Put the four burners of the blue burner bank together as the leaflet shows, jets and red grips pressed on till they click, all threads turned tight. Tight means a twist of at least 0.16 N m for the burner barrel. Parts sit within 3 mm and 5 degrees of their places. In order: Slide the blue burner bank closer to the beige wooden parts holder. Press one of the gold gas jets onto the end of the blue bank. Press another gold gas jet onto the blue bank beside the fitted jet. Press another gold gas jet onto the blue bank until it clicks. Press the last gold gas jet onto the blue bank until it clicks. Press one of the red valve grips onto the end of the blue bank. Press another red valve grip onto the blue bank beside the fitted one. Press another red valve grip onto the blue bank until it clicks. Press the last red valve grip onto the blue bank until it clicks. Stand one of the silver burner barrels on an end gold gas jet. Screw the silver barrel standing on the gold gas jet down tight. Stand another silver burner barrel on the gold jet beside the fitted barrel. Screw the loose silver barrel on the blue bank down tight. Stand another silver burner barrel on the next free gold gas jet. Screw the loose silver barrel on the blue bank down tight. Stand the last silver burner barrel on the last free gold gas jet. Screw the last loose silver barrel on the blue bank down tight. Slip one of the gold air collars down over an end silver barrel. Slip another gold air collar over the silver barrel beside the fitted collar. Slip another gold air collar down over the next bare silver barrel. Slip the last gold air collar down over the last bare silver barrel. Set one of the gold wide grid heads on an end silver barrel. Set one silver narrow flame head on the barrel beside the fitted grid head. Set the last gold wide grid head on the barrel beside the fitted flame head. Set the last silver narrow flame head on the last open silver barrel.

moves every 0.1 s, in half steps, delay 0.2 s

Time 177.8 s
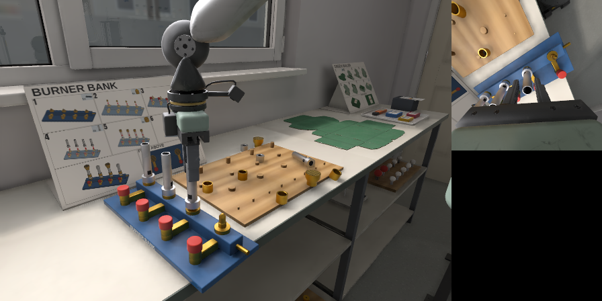C521 R485556368500600500552500414032e559446375

R502500499500384500500
R500502500500384500500
R500500500500384500500e505522539
R500500500500384500500
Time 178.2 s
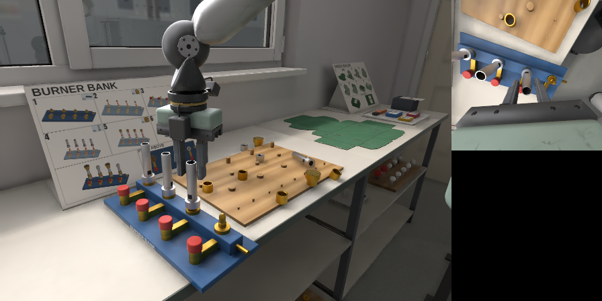C521 R485556368500600500599500486032e560450383

R499500503500386500500
R500500500500386500500
R500500500500384500500
R500502500500384500500e506530535
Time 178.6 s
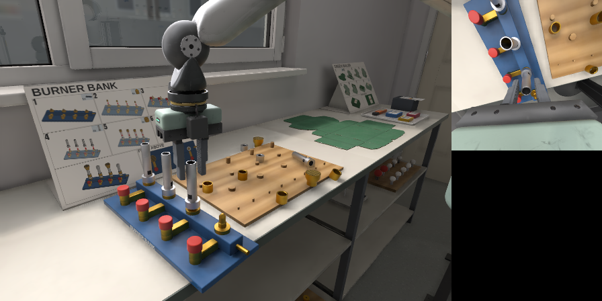C521 R485556368500600500573500568032e561455391

R500500500500388500500
R500500500500402500500
R499500498500420500500
R500500500500456500500
